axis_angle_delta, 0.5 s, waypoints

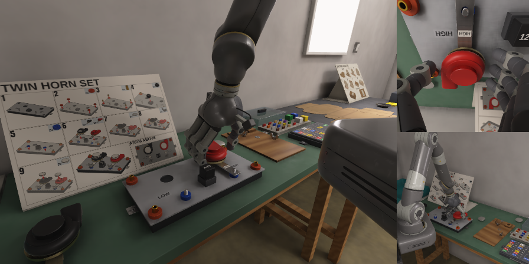R 410 276 72, 24 7 -97, -44 90 -4, 95, tips 0 -60 176, 30 57 178, 0 58 179, -30 57 178. Camera -110 383 327, 93 -10 -36, -11 -99 0

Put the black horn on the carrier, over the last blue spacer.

position: -3.9 5.6 4.7; rotation: -0.28 0.96 -0.02 2.4; gripper: 9.8; thumb: 0.0 -0.2 0.0; index: 0.0 0.3 0.0; middle: 0.0 0.2 0.0; ring: 0.0 0.2 0.0
